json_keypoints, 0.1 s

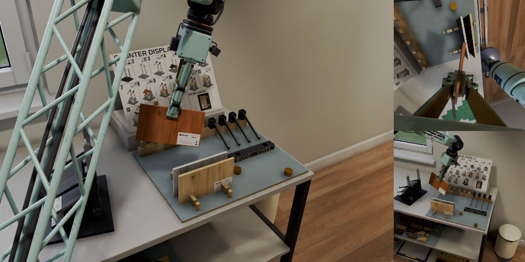R 556 -530 286, -8 36 -93, -91 36 22, 8. Base. Camera -311 -94 809, 73 -44 -53, -50 -86 2
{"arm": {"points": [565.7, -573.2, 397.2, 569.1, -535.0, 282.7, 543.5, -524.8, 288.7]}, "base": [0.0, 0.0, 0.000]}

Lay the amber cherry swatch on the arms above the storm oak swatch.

{"arm": {"points": [566.2, -564.9, 409.5, 563.7, -514.4, 300.2, 547.0, -505.4, 306.6]}, "base": [0.0, 0.1, 0.000]}
